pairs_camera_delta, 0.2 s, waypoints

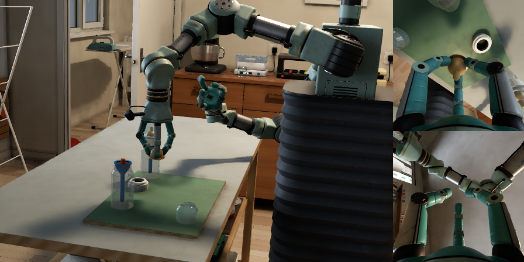R 32 -145 1716, -17 -34 -93, 49 -84 22, 30, tips 0 -23 146, 20 11 146, -20 12 146. L -117 58 1526, -4 97 24, -93 -13 35, 31, tips 0 20 146, 22 -12 146, -22 -13 146. Camera 565, 5 -97 -23

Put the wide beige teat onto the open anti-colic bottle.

R: position x=+0 y=+1 z=+0 grip=+1 thumb thumb_x=+0 thumb_y=+1 thumb_z=+0 index index_x=+0 index_y=+0 index_z=+0 middle middle_x=-1 middle_y=+0 middle_z=+0 | L: position x=-43 y=-20 z=-58 rotation rx=-0.5 ry=+1.0 rz=+0.1 grip=-15 thumb thumb_x=+0 thumb_y=-8 thumb_z=-4 index index_x=-10 index_y=+6 index_z=-4 middle middle_x=+10 middle_y=+6 middle_z=-4
